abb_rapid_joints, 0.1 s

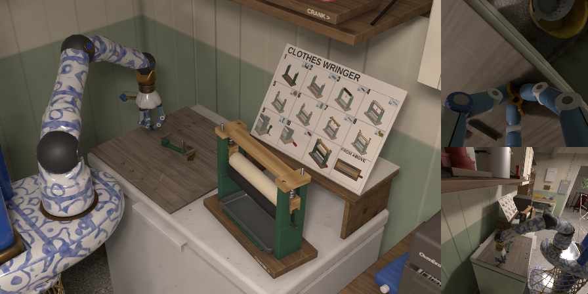R joints -50 59 -33 75 34 56 -2, 547 294 25, 0 0 -100, 97 23 0, 13, tips 0 -14 146, 14 8 146, -13 6 146. Torso joints 575. Base. Camera -438 -1190 1121, 55 62 -56, 74 -67 -1
MoveAbsJ [-50.1,58.9,-32.9,74.9,34.0,55.8,-2.2], vmax, fine, tool0;
g_MoveTo 13.3;
Set_thumb [0.0,-13.5,145.8];
Set_index [13.9,7.8,146.3];
Set_middle [-13.1,6.3,145.6];
Set_torso [574.9];
Set_base [0.0,0.0,0.0];

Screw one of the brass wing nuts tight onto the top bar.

g_MoveTo 0.0;
Set_thumb [0.0,-10.0,144.7];
Set_index [8.2,5.2,144.3];
Set_middle [-8.7,4.9,143.8];
